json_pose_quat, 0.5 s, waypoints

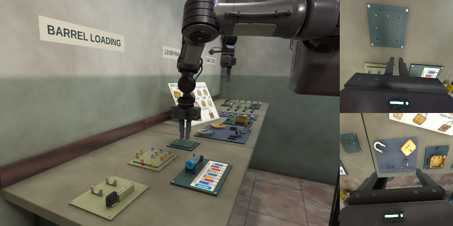R 417 -317 286, 0 0 -100, 0 -100 0, 110. L 488 63 69, 0 0 -100, -100 1 0, 13. Base. Camera 185 856 325, 42 -89 -19, -90 -43 3
{"right": {"position": [0.417, -0.317, 0.286], "rotation": [0.001, -1.000, 0.000, 0.001], "gripper": 0.110}, "left": {"position": [0.488, 0.063, 0.069], "rotation": [0.001, 0.702, -0.712, -0.002], "gripper": 0.013}, "base": [0.000, 0.000, 0.000]}

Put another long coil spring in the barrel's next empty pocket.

{"left": {"position": [0.546, -0.016, 0.044], "rotation": [0.000, 0.702, -0.712, 0.001]}}
